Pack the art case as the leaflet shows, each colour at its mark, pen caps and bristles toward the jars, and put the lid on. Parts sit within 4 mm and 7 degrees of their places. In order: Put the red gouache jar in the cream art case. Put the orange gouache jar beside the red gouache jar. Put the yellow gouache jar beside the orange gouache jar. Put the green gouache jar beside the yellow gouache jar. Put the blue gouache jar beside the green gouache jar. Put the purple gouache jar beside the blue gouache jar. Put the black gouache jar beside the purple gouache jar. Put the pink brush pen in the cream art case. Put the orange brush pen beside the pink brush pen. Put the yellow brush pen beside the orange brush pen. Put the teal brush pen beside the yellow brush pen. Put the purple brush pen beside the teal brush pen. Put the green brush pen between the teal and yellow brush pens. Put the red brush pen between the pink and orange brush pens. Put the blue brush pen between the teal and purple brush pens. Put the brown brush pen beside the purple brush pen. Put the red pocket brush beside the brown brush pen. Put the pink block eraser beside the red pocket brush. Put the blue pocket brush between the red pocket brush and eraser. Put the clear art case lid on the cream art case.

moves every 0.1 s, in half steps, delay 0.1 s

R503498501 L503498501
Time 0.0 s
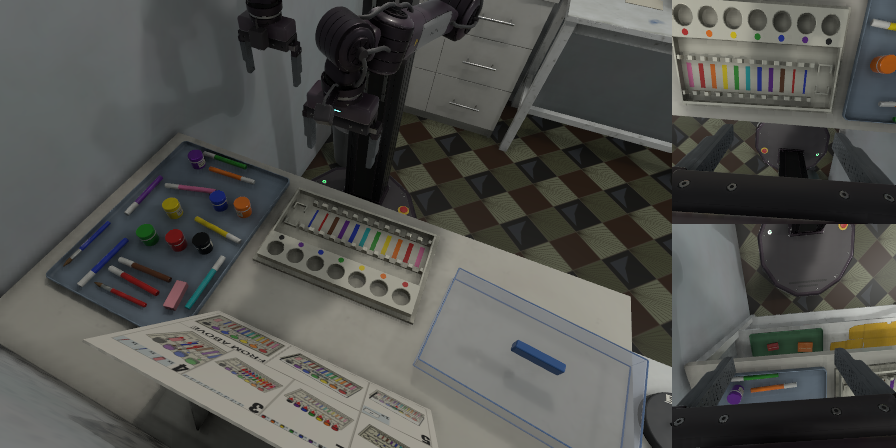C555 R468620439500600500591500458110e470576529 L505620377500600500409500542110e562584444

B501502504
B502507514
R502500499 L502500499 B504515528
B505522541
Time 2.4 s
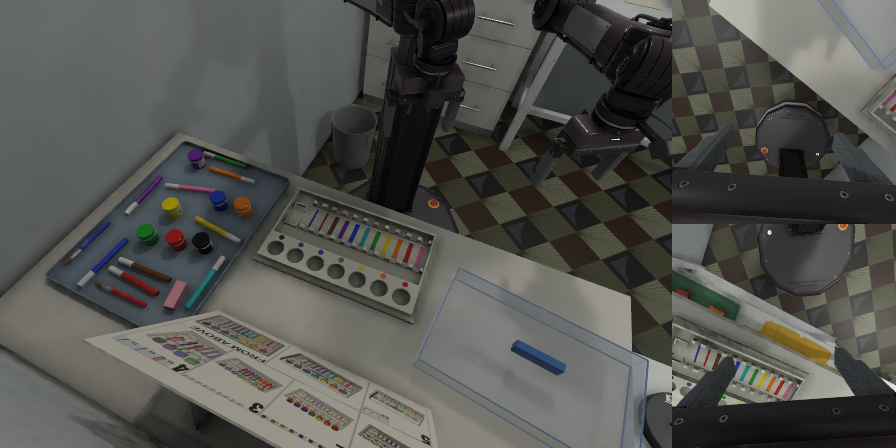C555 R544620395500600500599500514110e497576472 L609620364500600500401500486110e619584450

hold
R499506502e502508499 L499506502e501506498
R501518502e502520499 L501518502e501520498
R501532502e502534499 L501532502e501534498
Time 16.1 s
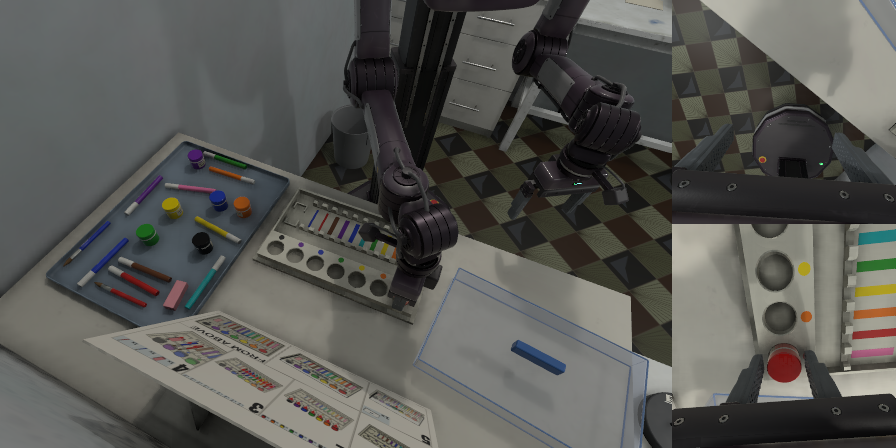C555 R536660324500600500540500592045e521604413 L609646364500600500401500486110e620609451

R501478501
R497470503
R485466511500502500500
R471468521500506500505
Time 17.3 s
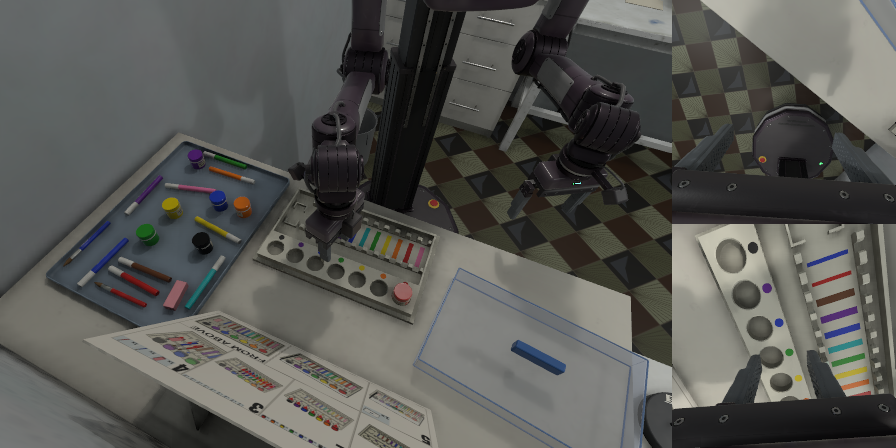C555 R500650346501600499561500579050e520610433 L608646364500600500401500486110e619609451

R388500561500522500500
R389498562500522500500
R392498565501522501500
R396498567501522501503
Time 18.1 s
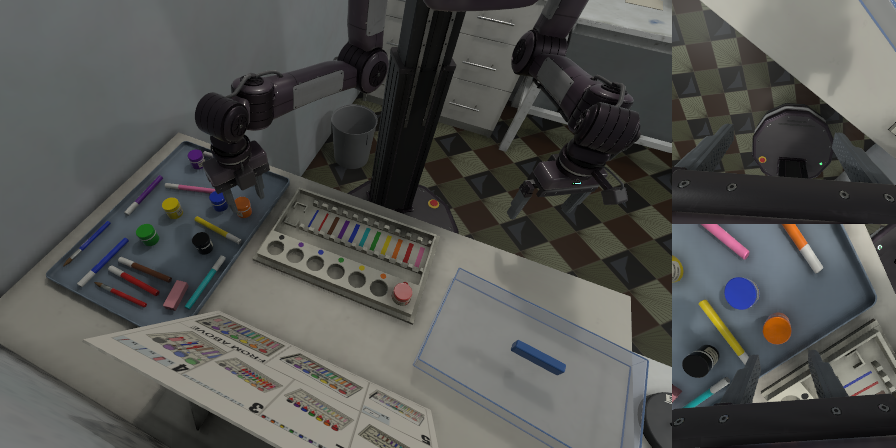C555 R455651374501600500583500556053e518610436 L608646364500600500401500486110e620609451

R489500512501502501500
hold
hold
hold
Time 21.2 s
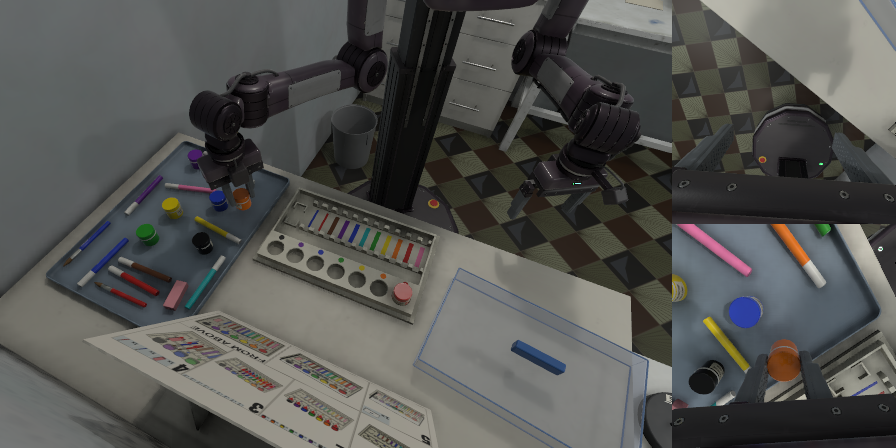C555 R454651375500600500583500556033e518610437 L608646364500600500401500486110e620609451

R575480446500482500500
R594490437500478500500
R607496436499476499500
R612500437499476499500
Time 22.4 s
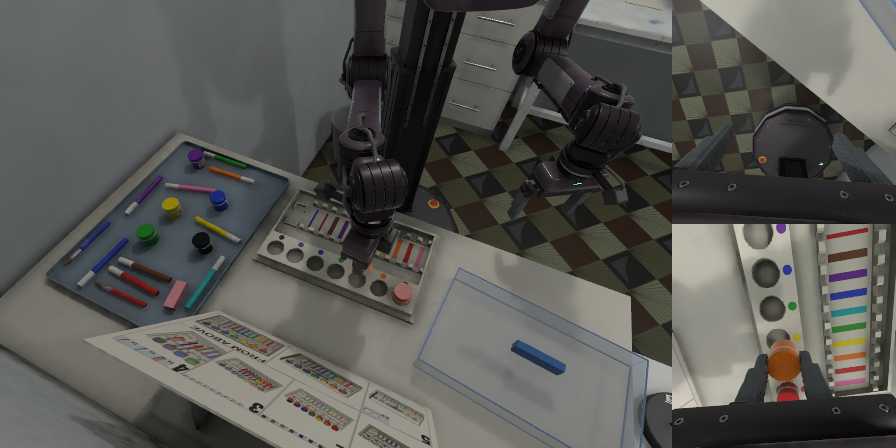C555 R519648333499600500544500590033e520607423 L609646364500600500401500486110e620609451

R535498479499492499500
R519498491
hold
hold
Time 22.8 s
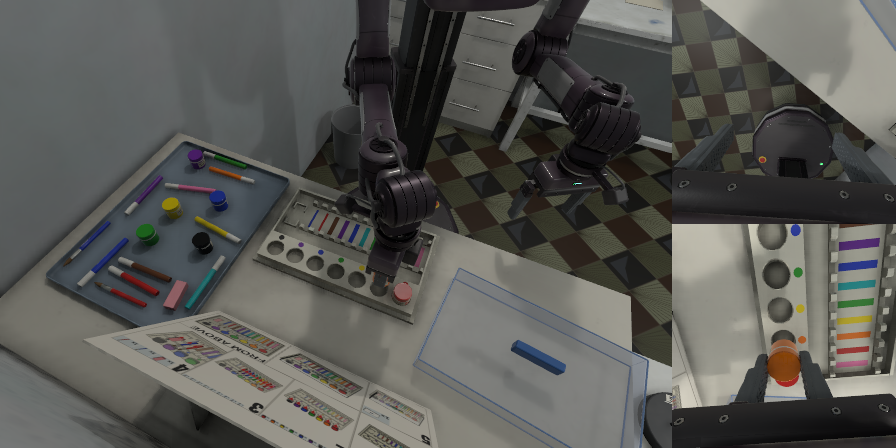C555 R526647328500600500540500592033e521606417 L609646364500600500401500486110e620609451

hold
R500498503500498500500
hold
R501504501500500500500
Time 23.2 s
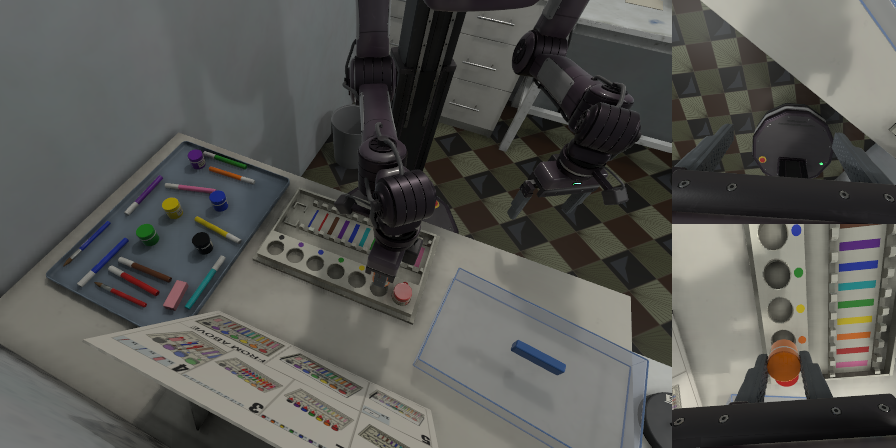C555 R525647328500600500539500592033e521606417 L609646364500600500401500486110e620609451

R501510501
R500518500
R501528501
R501534501
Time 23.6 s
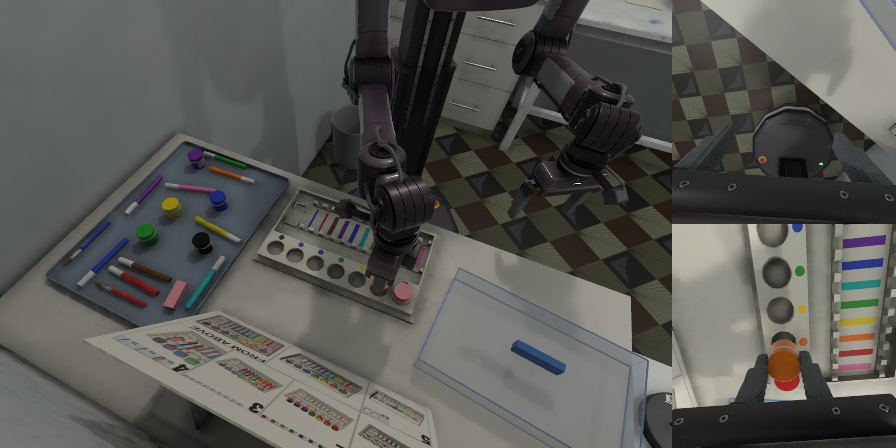C555 R526651328500600500540500592033e521606417 L609646364500600500401500486110e620609451

R500536503
R500530503
R501522501
R501514501
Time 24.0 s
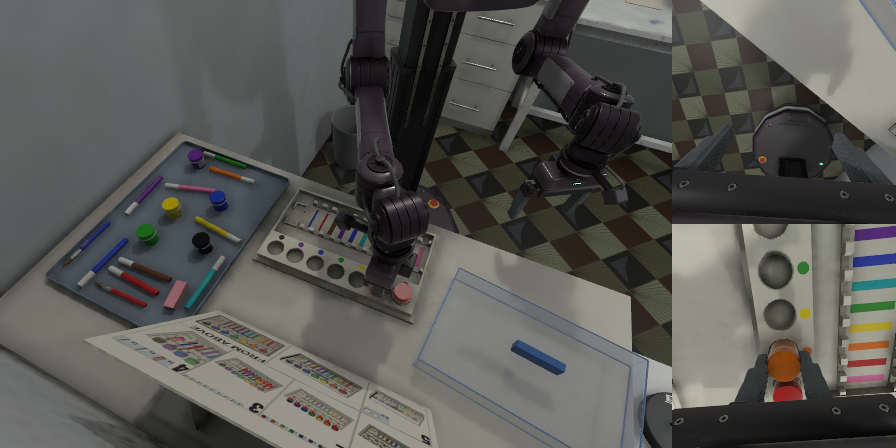C555 R525658328500600500540500592033e519606418 L609646364500600500401500486110e620609451

R501506501500500500514
R501502501500500500512
hold
hold
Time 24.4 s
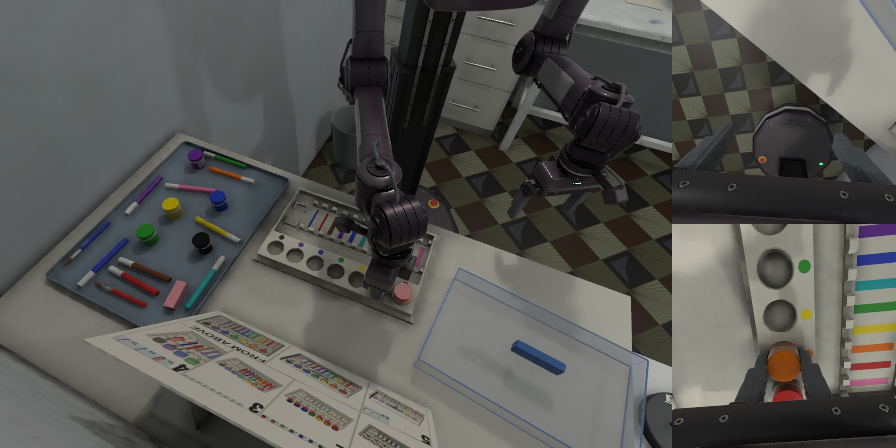C555 R526660328500600500540500592033e519606418 L609646364500600500401500486110e620609451

hold
R500498503
R500496503
R500492503
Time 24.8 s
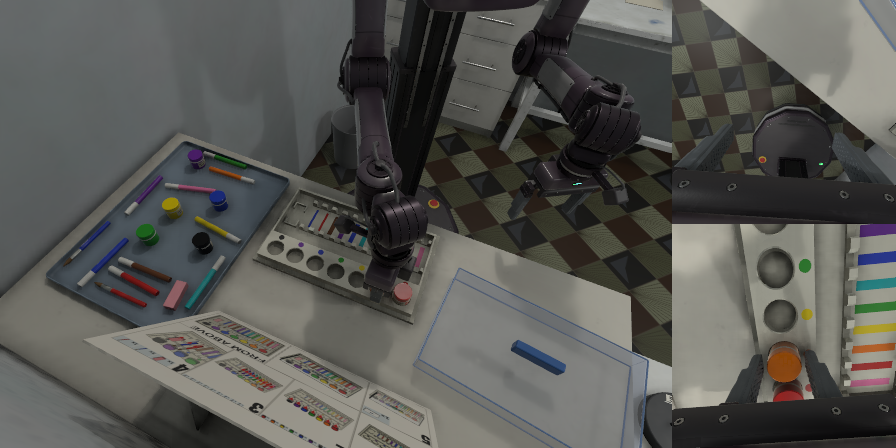C555 R526660328500600500540500592045e519606418 L609646364500600500401500486110e620609451

R501488501
R501480501
R498470504
R488466508500504500500
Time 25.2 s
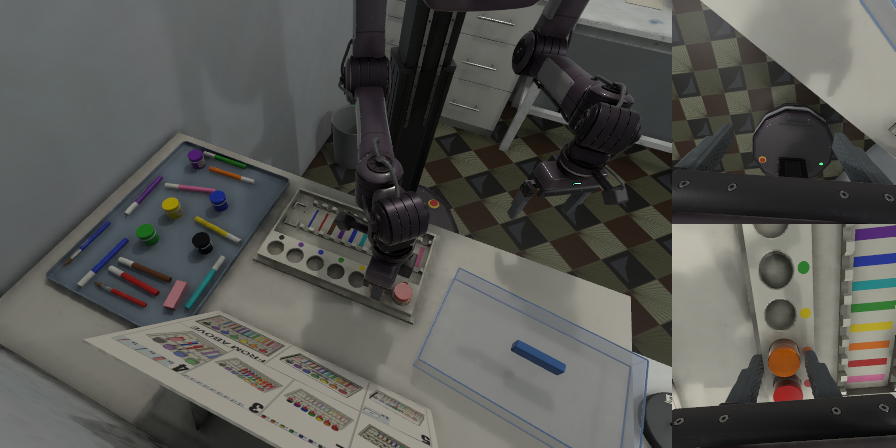C555 R525657328500600500540500592045e519606418 L609646364500600500401500486110e620609451

R474468513500508500500
R449476524500512500500
R426484534500516500505
R406492542500522500500
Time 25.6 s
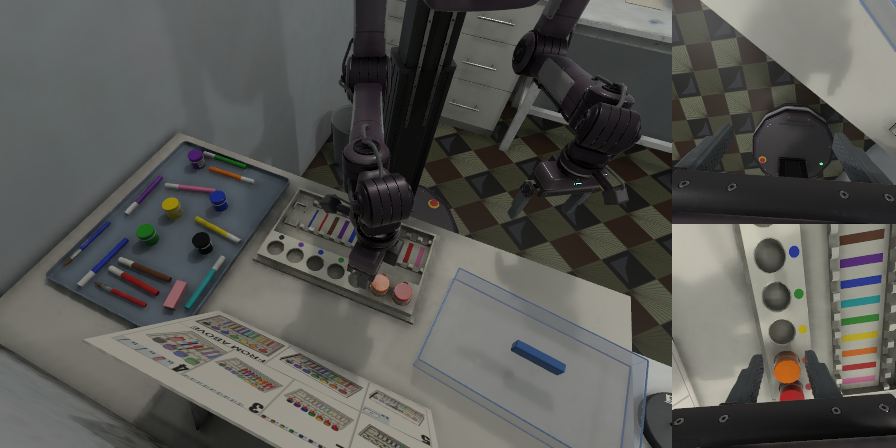C555 R517651332500600500546500589045e520607420 L609646364500600500401500486110e620609451

R391498547500526500500
R386498549500526500500
R386498549501526501497
R387498548501526501500
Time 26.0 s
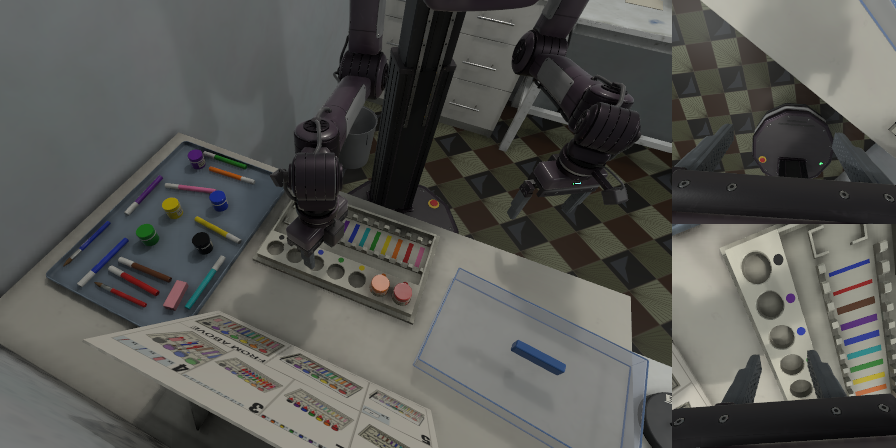C555 R493650342501600500562500578050e518609427 L608646364500600500401500486110e619609451

R387498548499526501500
R386498549499526501500
R387498551501526501500
R388498549501526501500
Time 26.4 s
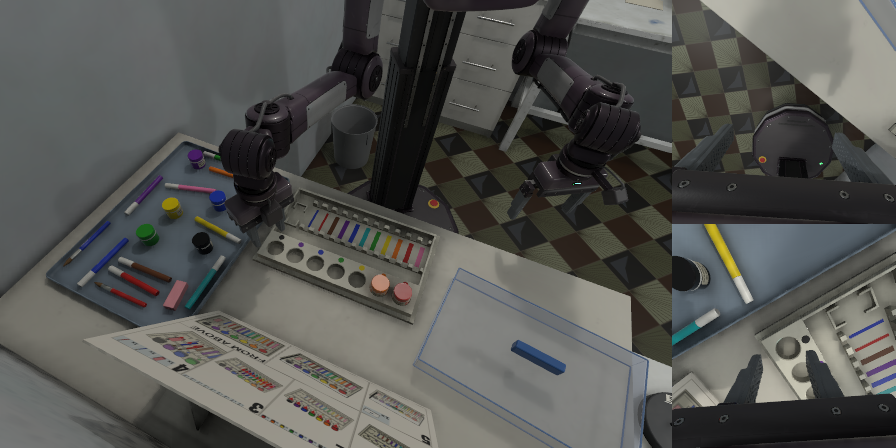C555 R467651352501600500577500564047e514609429 L608646364500600500401500486110e620609451

R387498548501526501500
R387498548501526501500
R388498549499526501500
R387498551499526501500
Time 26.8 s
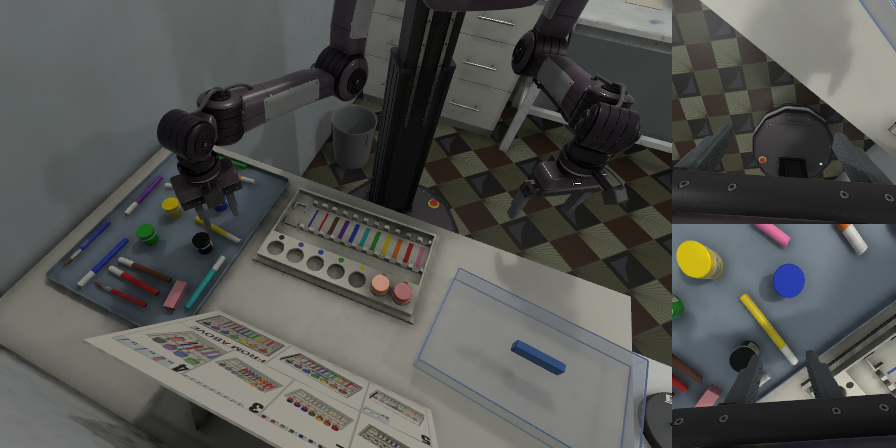C555 R442651363501600500588499547047e506608426 L608646364500600500401500486110e620609451

R390496548501524501500
R403496542501522501500
R422498536500518503500
R446498524499512501500
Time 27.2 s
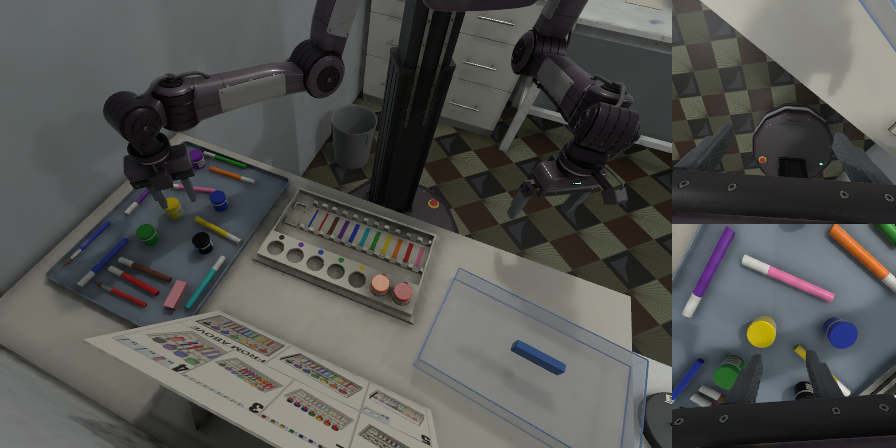C555 R418651373501600500595499531047e494604424 L608646364500600500401500486110e619609451

R469498517500508500500
R487498509
hold
hold
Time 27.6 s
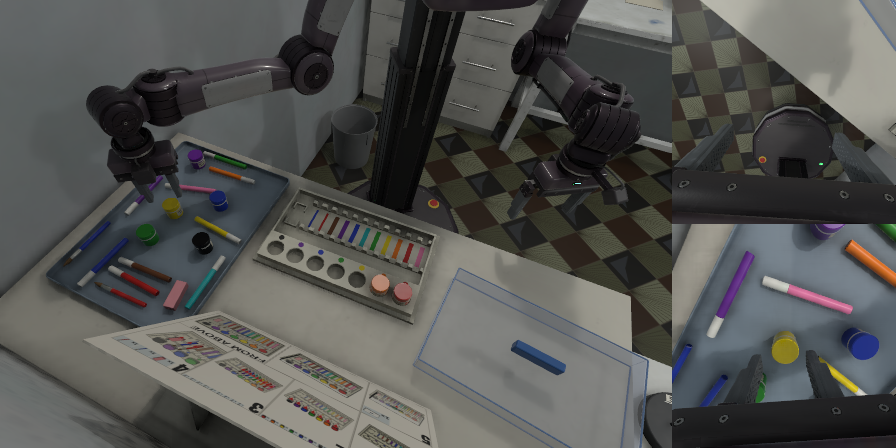C555 R412651376501600500597499526047e488602423 L609646364500600500401500486110e619609451

hold
R503502500
R503510500
R504520502
R504526502
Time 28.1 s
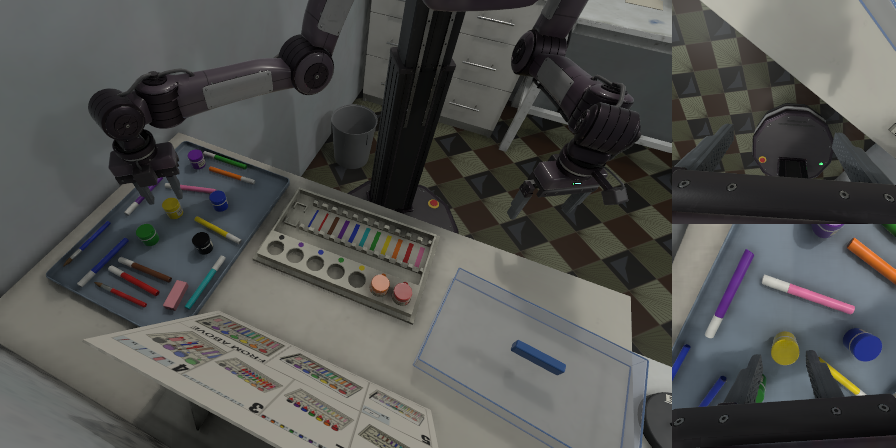C555 R412653375500600500597500526047e488602424 L608646364500600500401500486110e619609451

R504530502499500501500
R503528503
R503522503
R501512501500500500460
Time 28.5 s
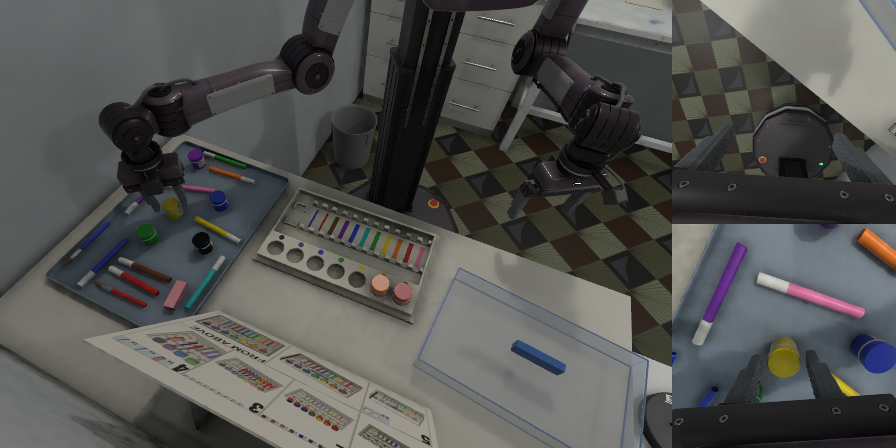C555 R413660375500600500597500526047e489602425 L608646364500600500401500486110e619609451

R501504501500500500460
R501500501500500500460
hold
hold
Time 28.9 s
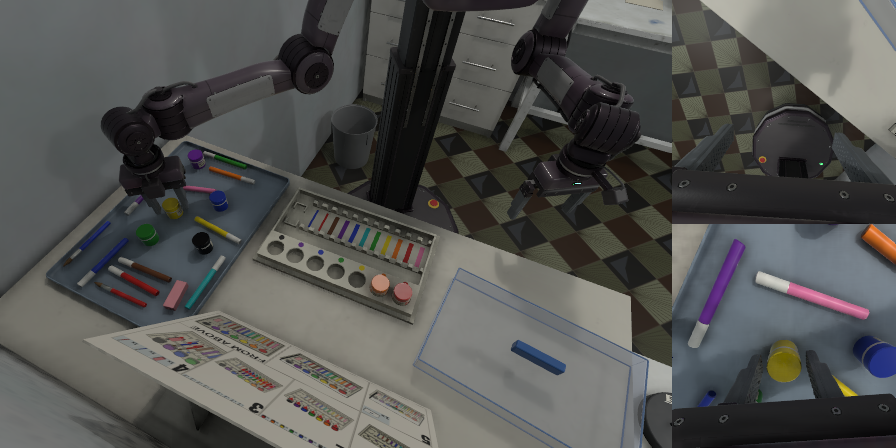C555 R413661375500600500597500526041e488602425 L608646364500600500401500486110e619609451

R501496501500500500466
hold
R503490503
R503482503
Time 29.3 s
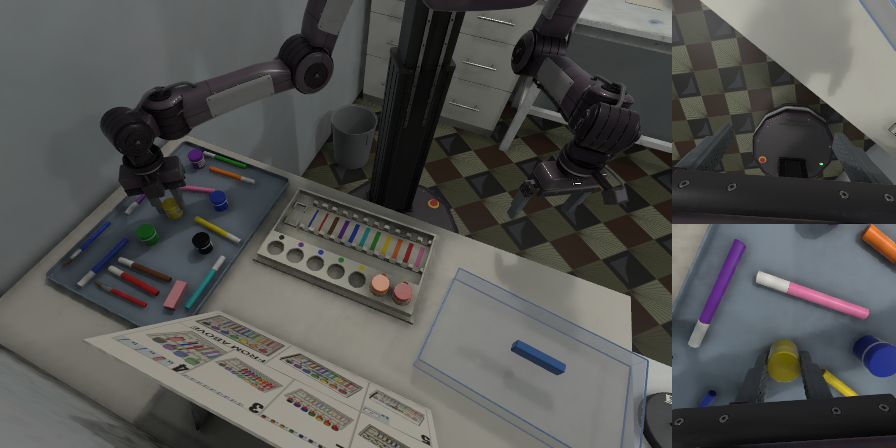C555 R413661375500600500597500526033e488602425 L608646364500600500401500486110e619609451

R501470501
R504460502
R516454497500496500500
R532456490500492500500
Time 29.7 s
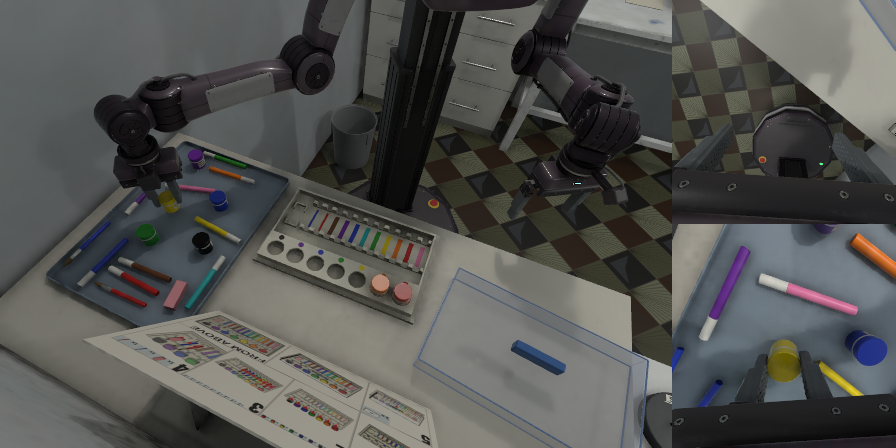C555 R413654375500600500596500526033e489602424 L608646364500600500401500486110e619609451

R555464480500486500500
R578476470500482500500
R597488461500476500500
R610496458500472500500
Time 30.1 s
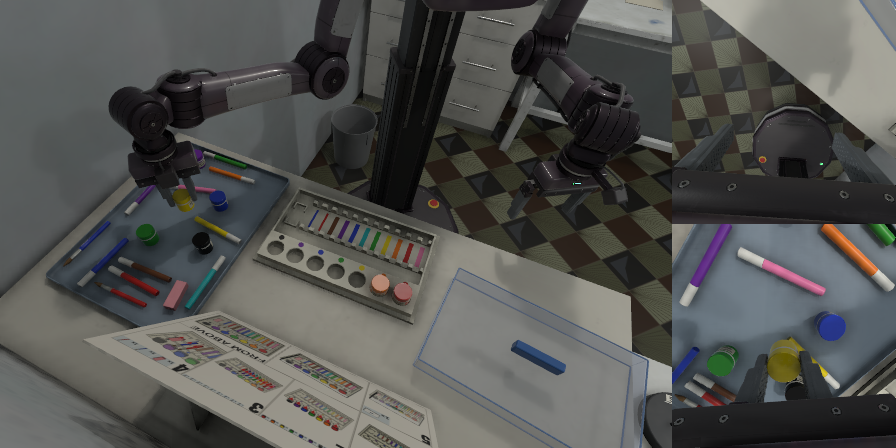C555 R427647369500600500593500538033e496605424 L608646364500600500401500486110e619609451

R616498455500472500500
R617498454499470499500
R617498454499470499500
R616498455500472500500
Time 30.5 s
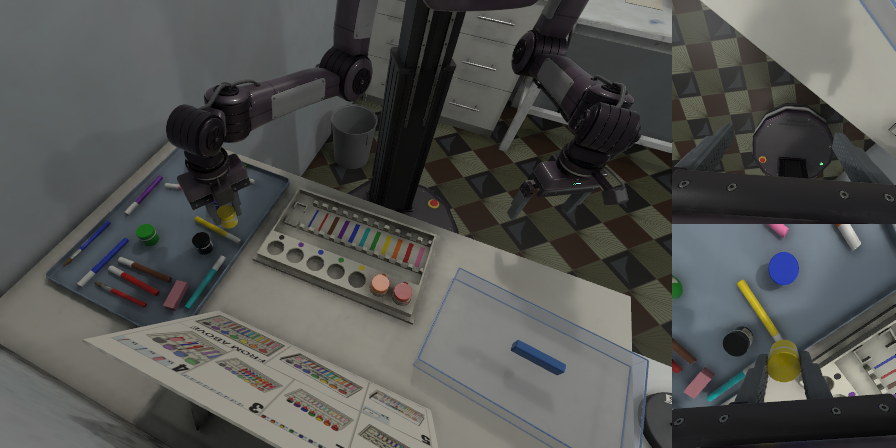C555 R452647359499600500582501558033e508608426 L609646364500600500401500486110e620609451

R617500457501472499500e525502510
R616498455500470497500
R617498454499470499500
R617498454499470499500
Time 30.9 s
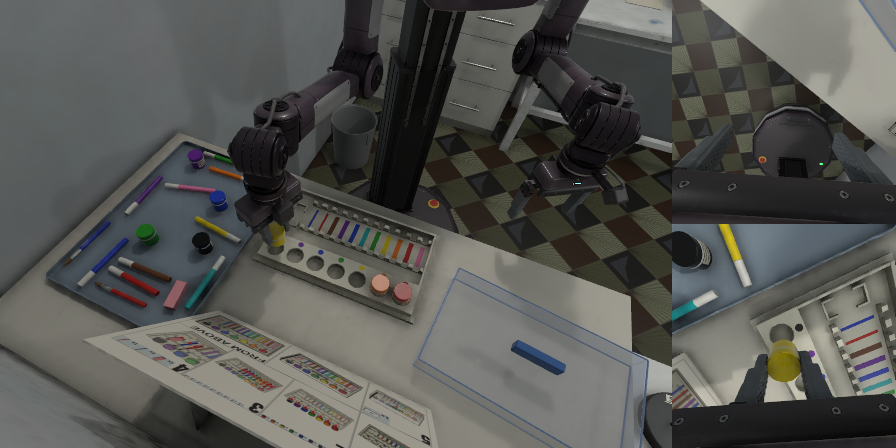C555 R478647348500600500567500575033e515609428 L608646364500600500401500486110e620609451

R616498455500472500500
R614498456500472500500
R601498460499474499500
R584498468499478499500
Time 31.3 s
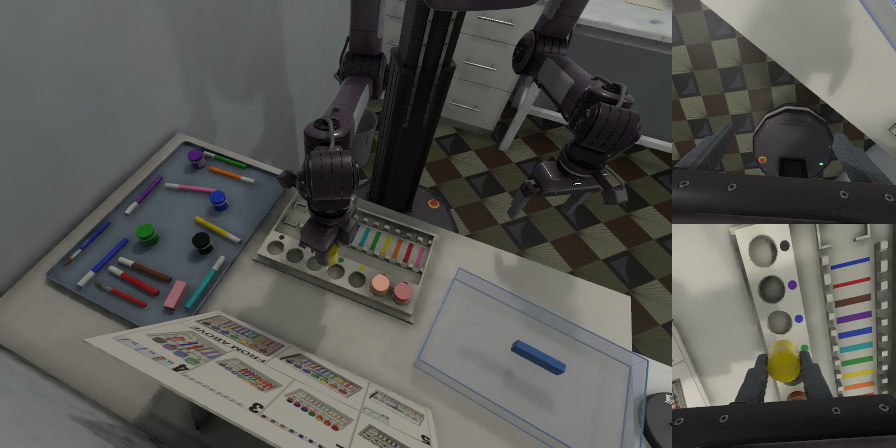C555 R503648338499600500549500587033e518608425 L609646364500600500401500486110e620609451

R561496478499486499500
R537498488500492500500
R517498495
R504498499499498499500
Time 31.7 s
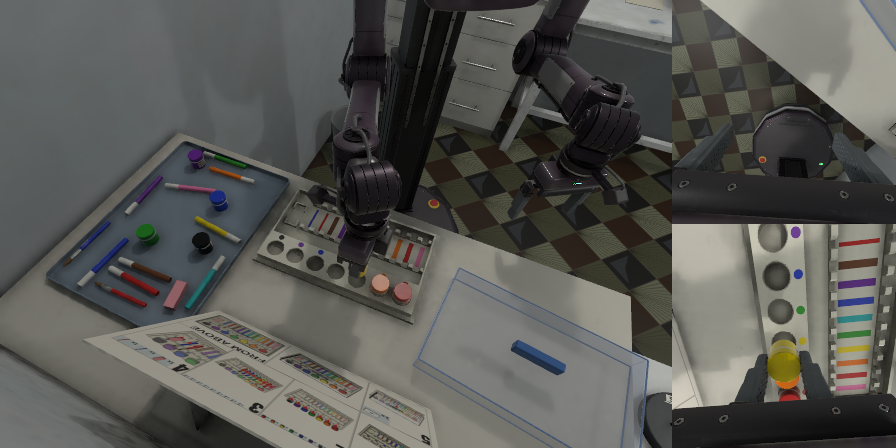C555 R515647333500600500540500592033e520607422 L609646364500600500401500486110e620609451

hold
R500498503
hold
hold
R501504501
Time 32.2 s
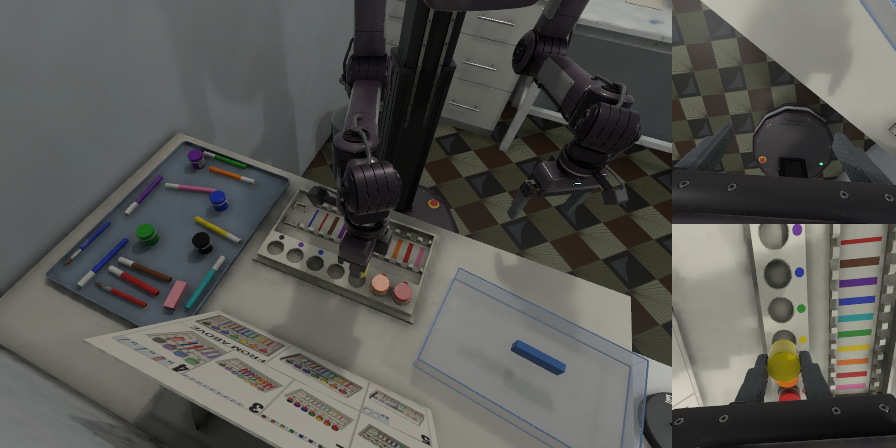C555 R515647333500600500540500592033e520607421 L609646364500600500401500486110e620609451

R501510501
R501518501
R501526501
R501534501
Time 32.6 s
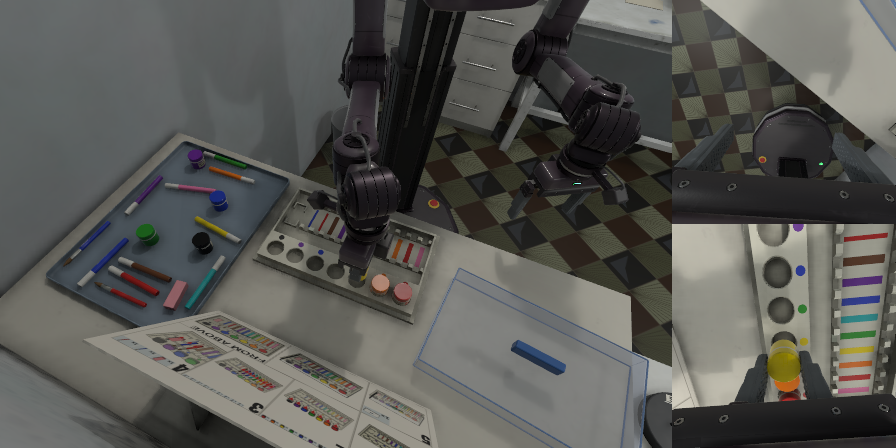C555 R515651332500600500539500592033e520607422 L609646364500600500401500486110e620609451

R500536503
R500532503
R501524501
R503514503
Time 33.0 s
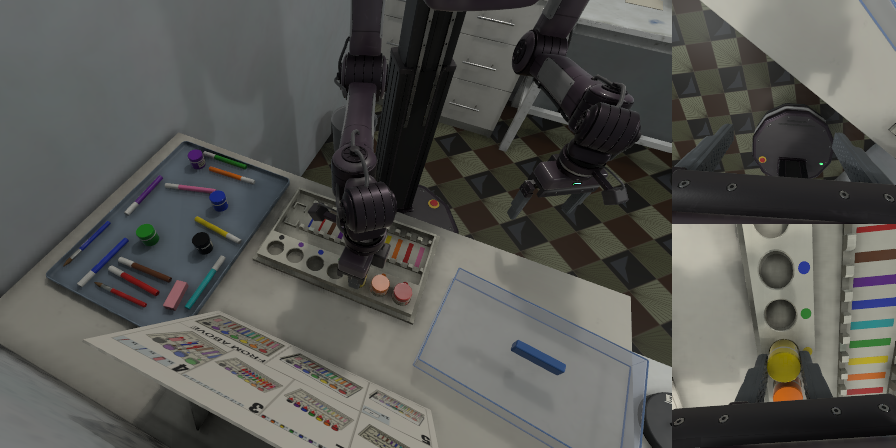C555 R515659332500600500540500592033e518607422 L609646364500600500401500486110e620609451

R501506501500500500515
R501502501501500501512
hold
hold
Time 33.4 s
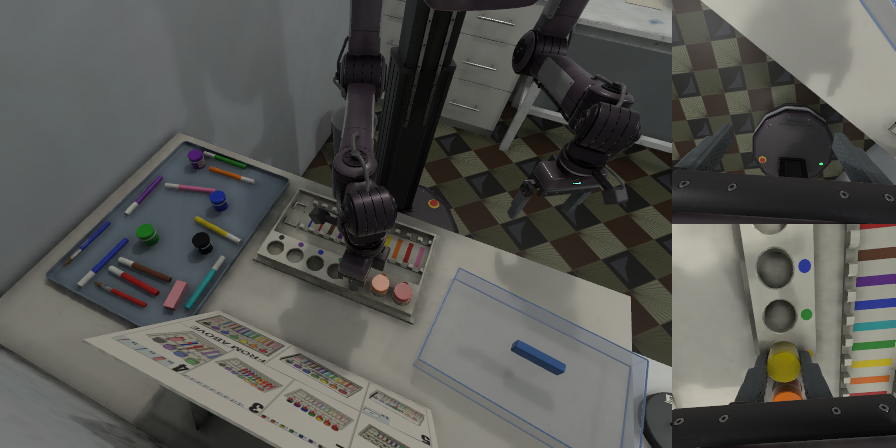C555 R515660333500600500540500592033e517607422 L609646364500600500401500486110e620609451

hold
hold
R500496503
R500492503
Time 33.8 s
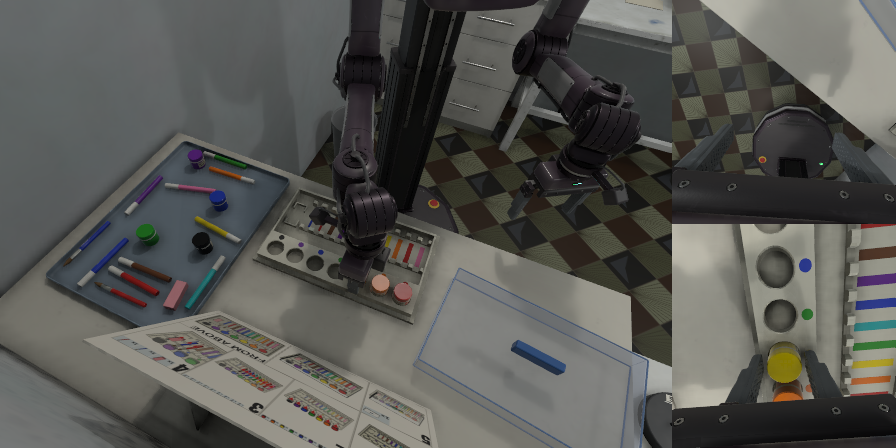C555 R515660332500600500540500592045e517607422 L609646364500600500401500486110e620609451

R500486503
R501478501
R500470503
R486466505500502500500
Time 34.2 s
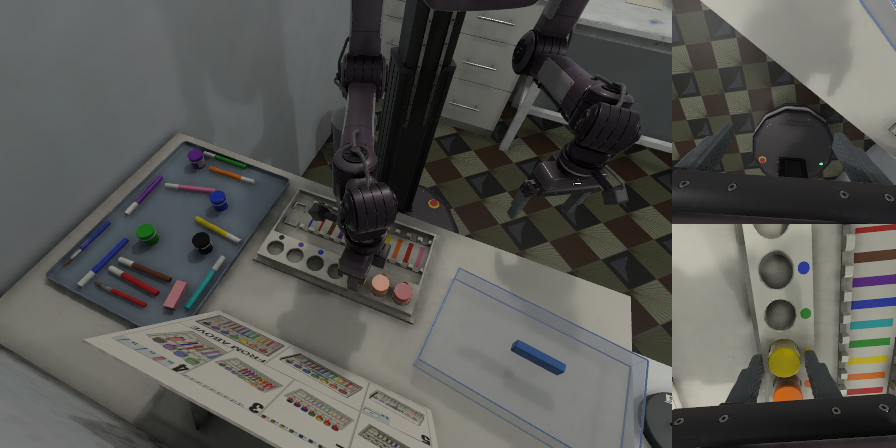C555 R515657333500600500540500592045e517607422 L609646364500600500401500486110e620609451

R468468510500506500505
R441476515500510500500
R414486521500512500500
R393492524500516500500
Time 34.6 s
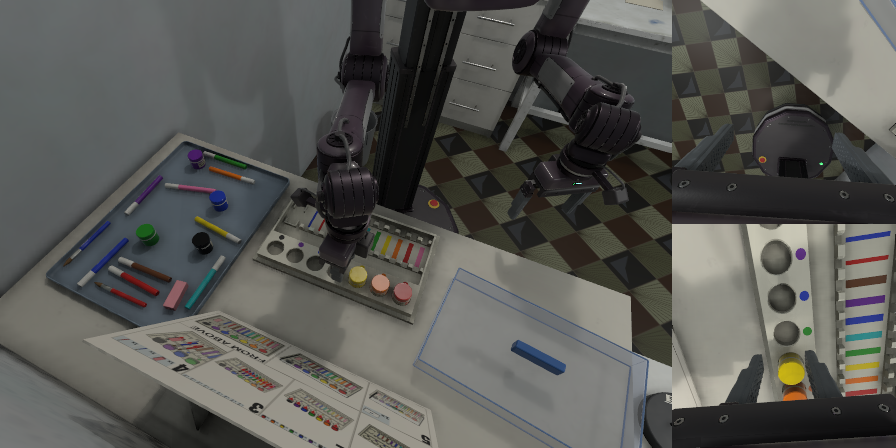C555 R505651335500600500545500590045e518607423 L609646364500600500401500486110e620609451

R382496528500518500505
R378498529499520501496
R375498529499520501500
R375498529500518500500
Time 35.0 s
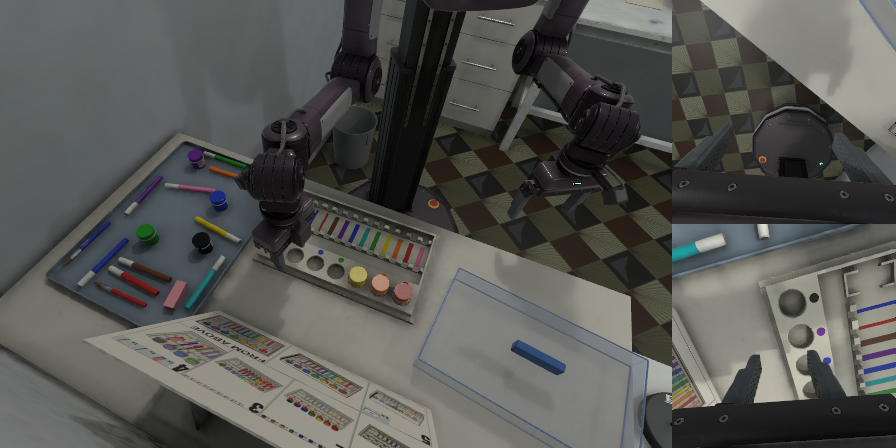C555 R478651341500600500557500582050e514607423 L608646364500600500401500486110e620609451

R375498529501520501500
R378498529500520503500
R378498529500518503500
R378496529500520500500
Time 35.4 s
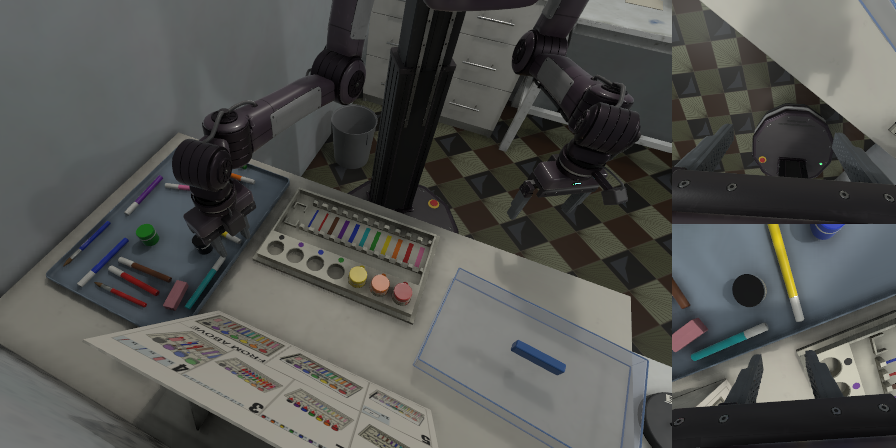C555 R450651347500600500568500573046e505605420 L608646364500600500401500486110e620609451

R377496527500520500500
R378496529500518503500
R380496528500518503500
R392496527499518501500
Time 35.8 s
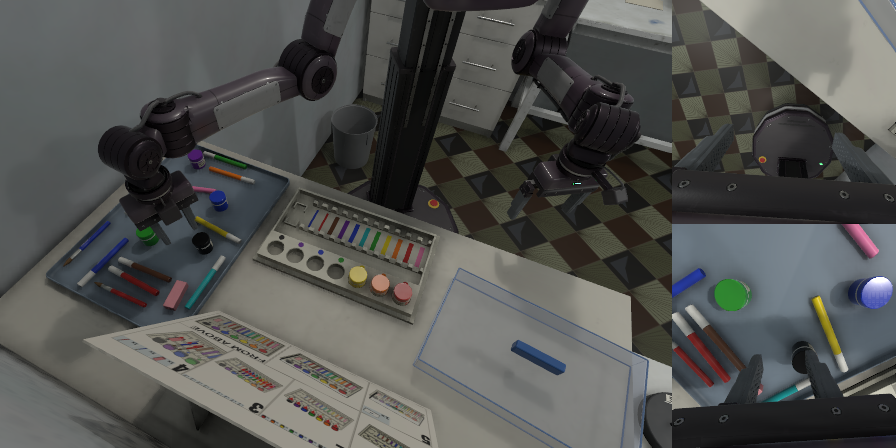C555 R423651353500600500578500562046e490600415 L608646364500600500401500486110e620609451

R408496523499516501500
R437498516500510503500
R464496511500506503500
R484496506
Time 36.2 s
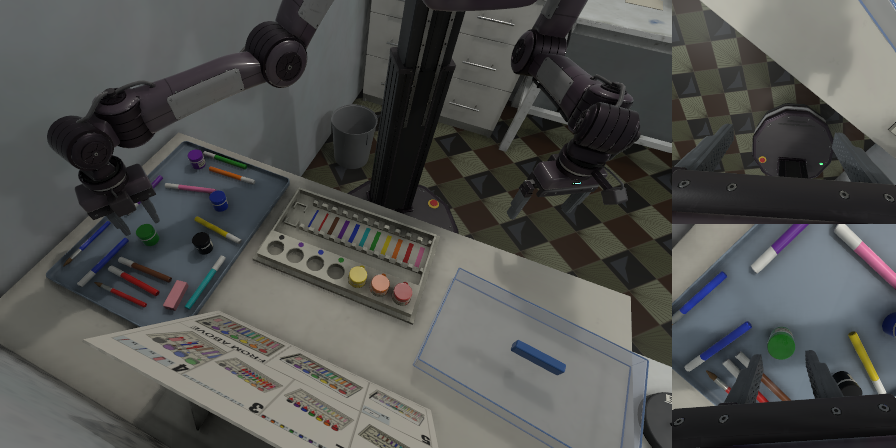C555 R405651357500600500584500554046e476591413 L608646364500600500401500486110e620609451

hold
hold
hold
R504504502
R506510503
